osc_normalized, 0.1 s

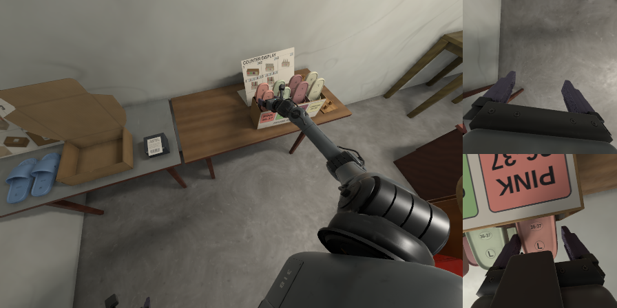R 533 -747 947, 75 -48 -46, 55 84 1, 85. L 326 328 867, 35 14 -93, -48 -82 -30, 94. Base. Head -49 60. Camera 204 -50 1584, 33 -37 -87, -75 -66 0

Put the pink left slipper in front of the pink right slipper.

[-0.039, 0.024, 0.031, 0.000, 0.000, 0.000, -0.81, 0.000, 0.000, 0.000, 0.000, 0.000, 0.000, -1.00, 0.000, 0.000, 0.000, 0.000, 0.000]
